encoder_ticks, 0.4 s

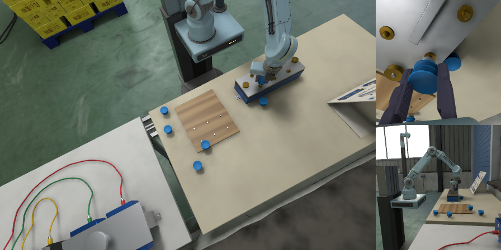R joints -27 36 -27 102 6 55 17, 561 69 118, -2 -1 -100, 66 75 -2, 31. Torso joints 540. Base. Camera 899 -348 837, -40 3 -92, 42 90 -15
1745,2463,1746,3213,2114,2675,2239,31,540,0,0,2048

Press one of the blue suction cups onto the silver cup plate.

1745,2472,1749,3210,2120,2669,2241,23,540,0,0,2048
